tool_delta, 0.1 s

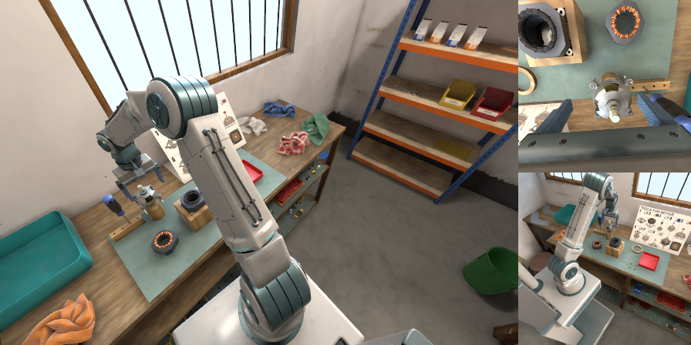R -402 592 478, 0 100 0, -67 0 -74, 104. Base. Camera 780, 0 73 68, 100 0 0

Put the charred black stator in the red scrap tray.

R536469500500501500500 B500500500
